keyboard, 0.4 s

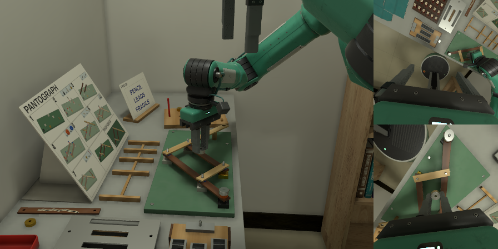R 35 467 922, 0 100 1, -70 1 -71, 22. L 90 124 659, 0 100 0, -22 0 98, 110. Base. Camera 1361, 0 40 92, 100 0 0

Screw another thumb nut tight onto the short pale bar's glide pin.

R> d3 f15 s50 q6 x22 L> s1
